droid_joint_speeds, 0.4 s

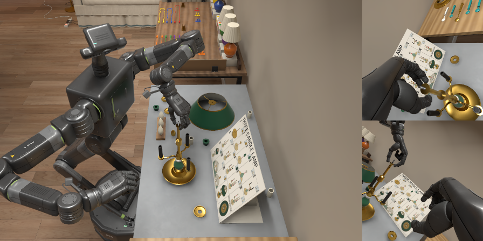R joints 96 113 -90 113 164 -58 -80, 323 -374 340, 36 54 -76, 42 64 65, 28, tips 15 17 124, 15 76 126, 7 44 74, -10 41 66, -21 39 59. L joints 116 21 -87 121 77 -82 82, 372 -34 340, -1 0 -100, -93 37 1, 25, tips 15 -27 124, 24 -66 125, 6 -66 125, -10 -40 62, -22 -40 55. Torso joints 260. Base. Camera 681 -864 1197, -24 69 -69, 94 33 0

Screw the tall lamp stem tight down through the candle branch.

[0.00, 0.00, 0.01, 0.01, -0.01, 0.01, 0.01, 0.72, 0.000, 0.000, 0.000, 0.000, 0.000, 0.000, 0.000, 0.000, 0.000, 0.000, 0.000, 0.000, 0.000, 0.000, 0.000, 0.16, -0.35, -0.11, -0.19, 0.18, -0.53, 1.02, 0.74, 0.000, 0.000, 0.000, 0.000, 0.000, 0.000, 0.000, 0.000, 0.000, 0.000, 0.000, 0.003, 0.001, 0.000, 0.006, -0.002, 0.000, 0.000, 0.000]
